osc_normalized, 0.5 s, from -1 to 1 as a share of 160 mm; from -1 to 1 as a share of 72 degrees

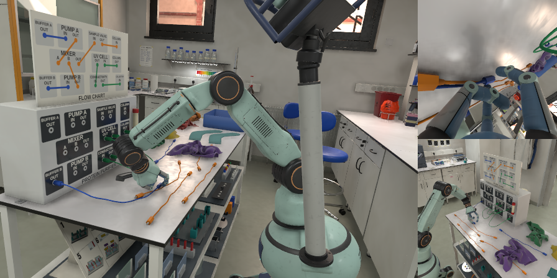R 443 73 10, -4 -68 -73, -3 -73 68, 38, tips 0 28 102, 23 13 146, -23 13 146. Base. Camera 10 928 455, 27 -93 -25, -95 -29 8

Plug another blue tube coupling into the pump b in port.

[-0.050, 0.029, -0.014, 0.006, -0.003, 0.083, 0.47, 0.000, 0.000, 0.000, 0.000, 0.000, 0.000, 0.000, 0.000, 0.000, 0.000, 0.000, 0.000]
